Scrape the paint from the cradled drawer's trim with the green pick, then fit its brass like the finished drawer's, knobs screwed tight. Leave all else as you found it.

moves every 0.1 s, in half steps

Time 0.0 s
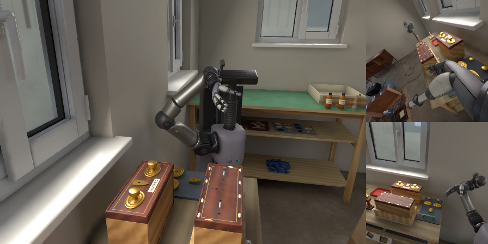C520 R548571513576530443436531430081t513490603i518589604m503590605r489590602e479605554

R503500500
R503496500
R503490500e500490500
R502478501e500480500
R502468501e499468502
R502456501e500458500
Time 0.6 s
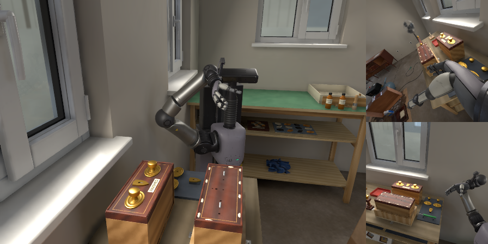C520 R548568513576530443436531430081t513490603i518589604m503590605r489590602e479603554

R503444500e503448500
R503436500e504442501
R503436500e504442501
R502440501e502444501
R502444501e500446500
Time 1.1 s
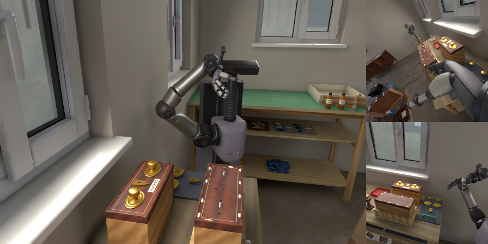C520 R548557513576530443436531430081t513490603i518589604m503590605r489590602e480592554

R502444501e500446500
R503446500e498446499
R503446500e498446499
R503444500e500444500
R503444500e500446500
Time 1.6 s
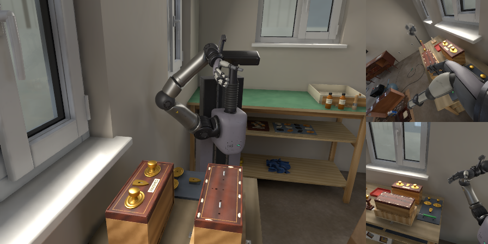C520 R548545513576530443436531430081t513490603i518589604m503590605r489590602e480581554

R502446501e500446500
R503448500e497448500
R503446500e497446500
R503444500e500444500
R502444501e500446500
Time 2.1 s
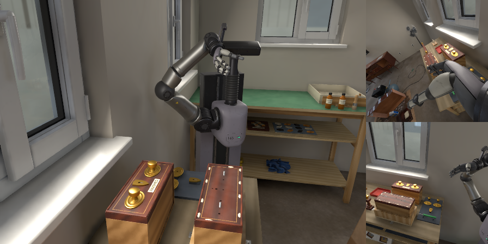C520 R548534513576530443436531430081t513490603i518589604m503590605r489590602e480570554

R502444501e500446500
R502444501e500446500
R503446500e500446500
R503448500e500446500
R503448500e499446502
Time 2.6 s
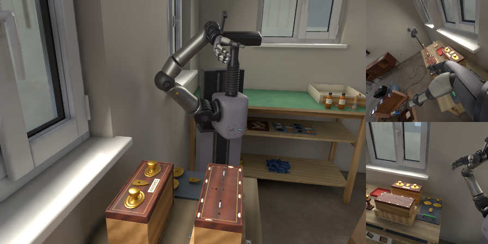C520 R548523513576530443436531430081t513490603i518589604m503590605r489590602e480559554

R503446500e500446500
R502444501e500446500
R503444503e500446500
R504450501e497448500
R503458500e493452499
